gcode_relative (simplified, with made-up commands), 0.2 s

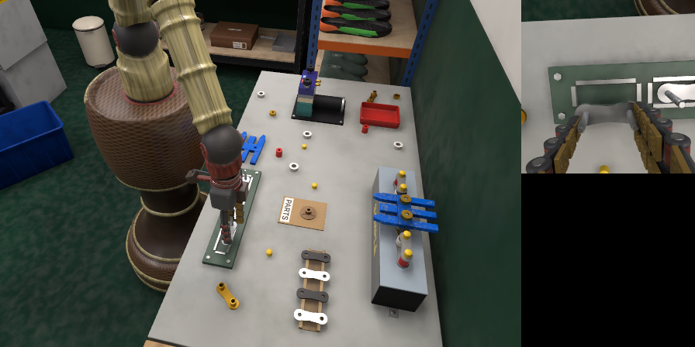R 402 -450 875, 1 0 -100, 7 100 0, 56. Base. Camera 562 -970 1623, -11 69 -72, 99 16 0

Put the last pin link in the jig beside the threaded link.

G91 G1 X-7.8 Y0.4 Z-6.5 A0.0 B0.0 C0.0 S47.3
